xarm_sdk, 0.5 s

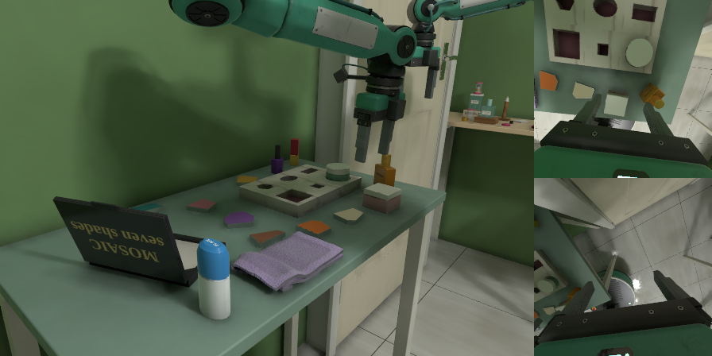R 581 -253 195, 0 0 -100, 0 -100 0, 110. L 438 33 107, 7 2 -100, 24 -97 0, 78. Camera -116 626 304, 81 -50 -31, -52 -85 1
right.set_servo_cartesian([580.7, -252.9, 195.3, -180.0, 0.1, 0.0])
right.set_gripper_position(850)
left.set_servo_cartesian([438.5, 33.3, 107.1, -180.0, -4.1, 13.6])
left.set_gripper_position(603)

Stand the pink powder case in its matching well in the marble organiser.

right.set_servo_cartesian([580.9, -252.8, 195.3, -180.1, 0.1, 0.0])
left.set_servo_cartesian([404.7, 32.9, 71.2, -179.9, 0.4, 12.8])
